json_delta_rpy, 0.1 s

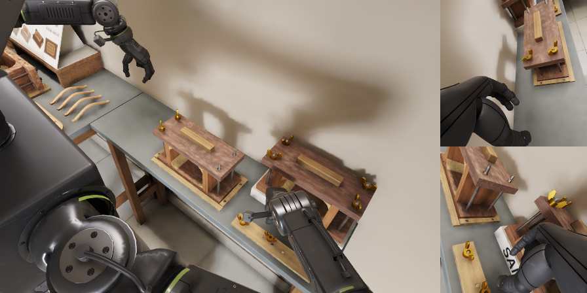R 432 -237 116, 0 2 -100, 79 61 1, 21, tips 13 16 105, 13 62 105, 5 37 62, -9 33 56, -18 33 50. L 462 324 234, -16 19 -97, -62 75 25, 40, tips 13 -13 104, 20 -65 105, 5 -66 105, -9 -34 55, -18 -33 50. Base. Camera 66 -385 761, 51 44 -74, 68 -73 3

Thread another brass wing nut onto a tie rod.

{"right": {"position": {"x": -0.4, "y": -5.8, "z": -11.9}, "rotation": {"roll": 0.0, "pitch": 0.1, "yaw": 0.9}}}
